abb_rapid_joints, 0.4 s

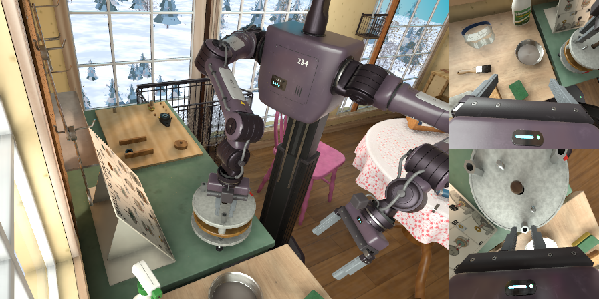R joints 95 -13 -111 56 -74 16 122, 514 100 171, 0 0 -100, -61 79 0, 29. L joints 132 93 -131 106 -59 12 67, 493 394 259, 44 -36 -83, -64 -77 0, 110. Torso joints 864. Base. Camera 1032 480 836, -64 -51 -57, -67 73 11
T_ROB_R: MoveAbsJ [95.0,-12.9,-110.8,55.8,-74.2,16.2,122.3], vmax, fine, tool0;
T_ROB_R: g_MoveTo 29.2;
T_ROB_L: MoveAbsJ [131.9,93.2,-131.4,106.3,-59.5,12.2,67.0], vmax, fine, tool0;
T_ROB_L: g_MoveTo 110.0;
Set_torso [864.5];
Set_base [0.0,0.0,0.0];

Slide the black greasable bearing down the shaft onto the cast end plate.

T_ROB_R: MoveAbsJ [106.0,-3.8,-113.9,72.6,-70.7,22.5,132.1], vmax, fine, tool0;
T_ROB_R: g_MoveTo 32.2;
T_ROB_L: MoveAbsJ [132.1,93.1,-131.3,106.5,-59.7,12.2,67.2], vmax, fine, tool0;
Set_torso [862.3];
Set_base [-0.1,0.0,0.0];
